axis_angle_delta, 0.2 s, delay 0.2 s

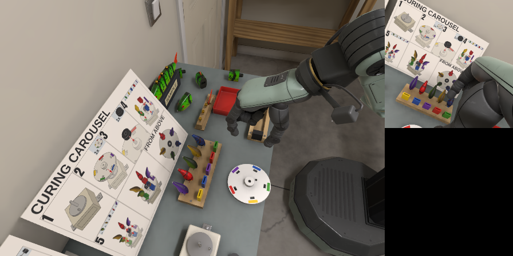R 631 386 245, 3 13 -99, 100 -9 1, 37, tips 20 16 149, 20 92 150, 8 53 90, -13 48 80. Base. Camera 637 693 669, 24 -55 -80, -94 -32 -6

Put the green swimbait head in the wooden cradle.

position: 7.1 -6.7 -3.3; rotation: 0.78 -0.30 -0.55 6.5; gripper: 1.9; thumb: 0.0 1.1 0.0; index: 0.1 -1.1 -0.1; middle: 0.0 0.0 -0.2; ring: 0.0 0.0 -0.2
base: 0.0 0.0 0.0
